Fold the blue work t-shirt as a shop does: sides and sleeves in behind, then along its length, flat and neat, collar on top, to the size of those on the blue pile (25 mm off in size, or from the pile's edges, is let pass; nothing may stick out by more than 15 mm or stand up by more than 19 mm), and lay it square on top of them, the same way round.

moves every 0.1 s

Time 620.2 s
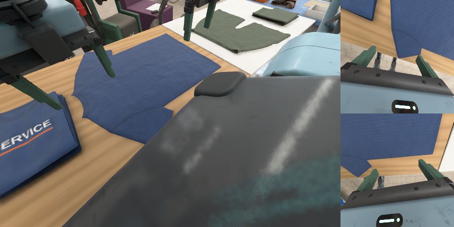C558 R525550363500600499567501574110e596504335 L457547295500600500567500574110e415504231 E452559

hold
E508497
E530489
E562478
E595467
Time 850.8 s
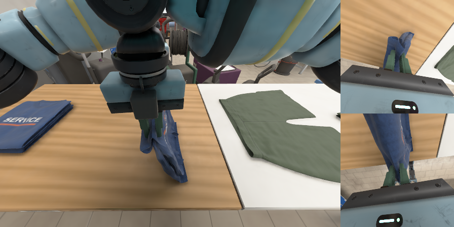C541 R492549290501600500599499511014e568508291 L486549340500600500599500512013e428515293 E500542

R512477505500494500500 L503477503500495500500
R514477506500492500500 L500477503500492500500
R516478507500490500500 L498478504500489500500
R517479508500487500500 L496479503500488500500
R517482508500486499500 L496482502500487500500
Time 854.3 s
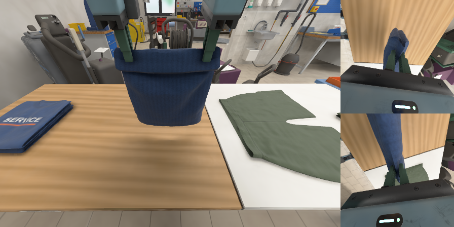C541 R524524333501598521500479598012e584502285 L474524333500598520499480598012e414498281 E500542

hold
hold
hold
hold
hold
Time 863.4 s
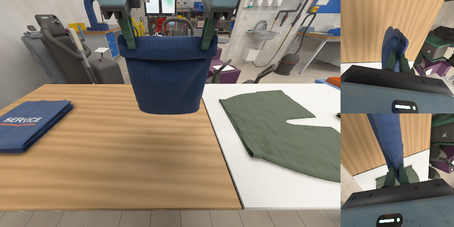C541 R525519346500594533500467594012e581501286 L474518346500594534500466594012e419497282 E500542

R501496518505499500500 L500497518505499500500
R501497518505499500500 L500497518505500500500
R500497518505500500500 L500497518505500500500
R500497517504500500500 L500498517505500500500
R501498515504500500500 L500498515504500500500
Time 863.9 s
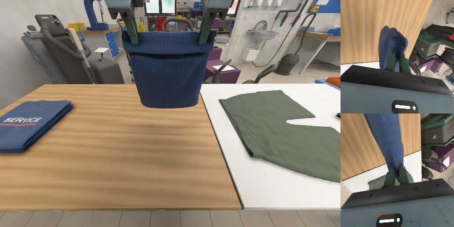C541 R525517356499591541499459591012e577501287 L475517355500591542499458591012e423497283 E500542

R501499514504500499500 L500499514503499500500
R501499512503500499500 L500499512503499500500
R500499510503500500500 L500500510503500501500
R500500506 L499499506
hold
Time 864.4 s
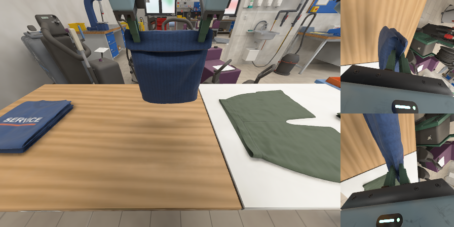C541 R525517361499589545500455589012e575502287 L475517361499589546500454589012e426498285 E500542

hold
hold
hold
hold
hold
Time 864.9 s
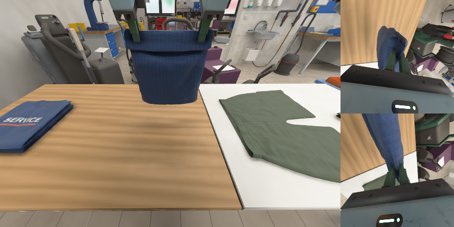C541 R525517362499589545500455589012e575502287 L475516361499589546500454589012e426498285 E500542

hold
hold
B500501500
B500503500
B501505500
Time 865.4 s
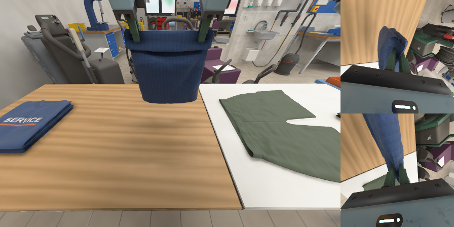C541 R525517362499589545500455589012e574502287 L475516361499589546500454589012e426498285 E500542

B501506500
B501508500
B501510500
B501512500
B502514500
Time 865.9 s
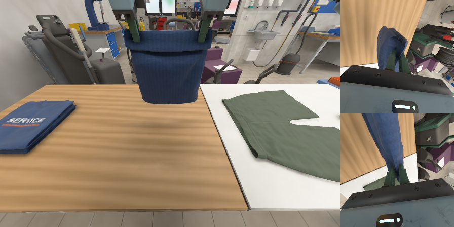C541 R525517362499589545500455589012e574502287 L475516361499589546500454589012e426498285 E500542

B502516500
B502518500
B502520500
B503521500
B503523501
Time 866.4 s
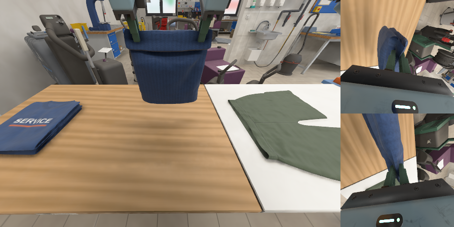C541 R525517362499589545500455589012e575502288 L475516361499589546500454589012e426498285 E500542

B503524501
B503526500
B503527500
B503529500
B504530500
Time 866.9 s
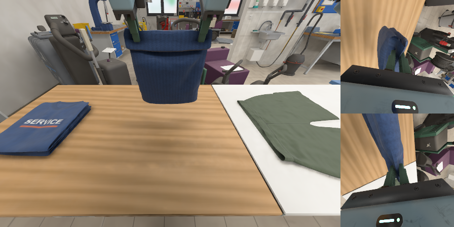C541 R525517362499589545500455589012e574502287 L475516361499589546500454589012e426498285 E500542

B504532500
B504533500
B504534500
B504534500
B504535501
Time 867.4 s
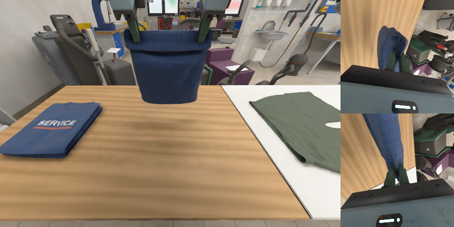C541 R525517362499589545500455589012e575502287 L475516361499589546500454589012e426498285 E500542

B505537501
B505538500
B505538500
B505539500
B505540500
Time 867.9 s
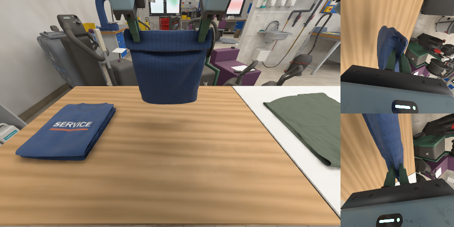C541 R525517362499589545500455589012e574502287 L475516361499589546500454589012e426498285 E500542

B504540500
B504540501
B505540501
B505541500
B505541500
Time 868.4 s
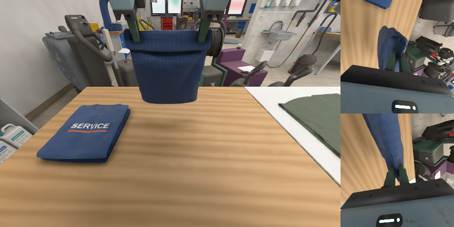C541 R525517362499589545500455589012e574502287 L475516361499589546500454589012e426498285 E500542

B505541500
B505541500
B505540500
B505539501
B505539501
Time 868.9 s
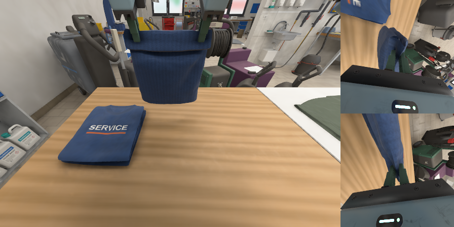C541 R525517362499589545500455589012e575502287 L475516361500589546500454589012e426498285 E500542

B505540500
B505539500
B504538500
B504537500
B504536500
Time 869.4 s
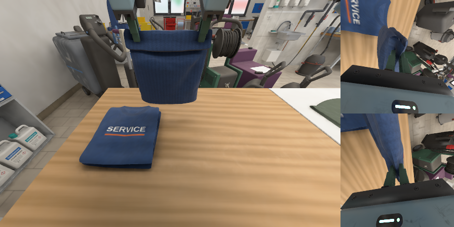C541 R525517362499589545500455589012e575502287 L475516361500589546500454589012e426498285 E500542

B505536500
B505535500
B504534501
B503532501
B503531500
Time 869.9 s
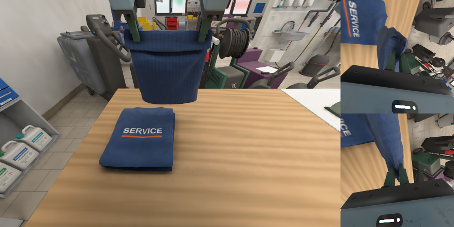C541 R525517362500589545500455589012e575502287 L475516361500589546500454589012e426498284 E500542

B504530500
B504528500
B503527500
B503525500
B503524500
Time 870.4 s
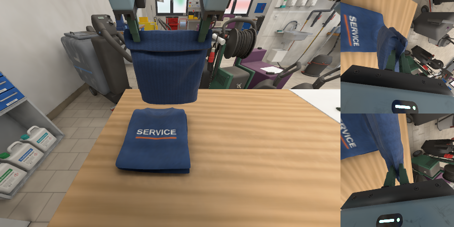C541 R525517362499589545500455589012e575502287 L475516361500589546500454589012e426498285 E500542

B503522500
B503521500
B502519500
B502517500
B502515501
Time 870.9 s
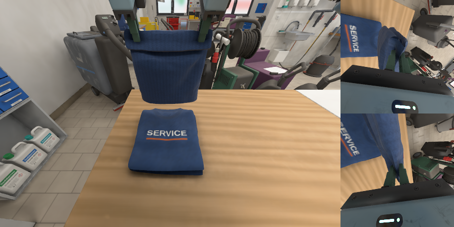C541 R525517362499589545500455589012e575502287 L475516361500589546500454589012e426498285 E500542

B502513501
B501512500
B501510500
B501508500
B501506500
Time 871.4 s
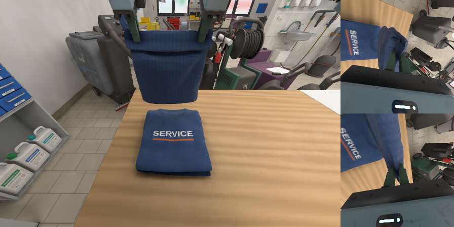C541 R525517362499589545500455589012e575502288 L475516361500589546500454589011e426498285 E500542

B500504500
hold
hold
hold
hold
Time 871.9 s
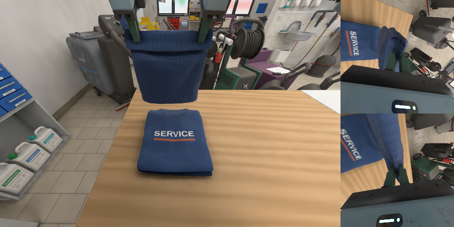C541 R525517362499589545500455589012e574502288 L475516361499589546500454589011e426498285 E500542

hold
hold
hold
hold
L500500500
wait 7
R502502503501500500500 L502502504501500500500
R504504507502500499500 L505505508502500500500
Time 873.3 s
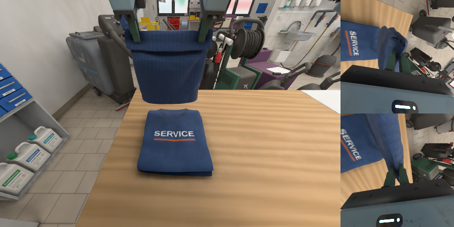C541 R525517362499589546500454589012e575502288 L475517362500589546500454589011e426498285 E500542

R506506509503500499500 L507507510502500500500
R507506508503500500500 L506506509502500500500
R507507507502500500500 L506507508503501500500
R506509507502501500500 L505509507
R504510505 L504510506502500500500
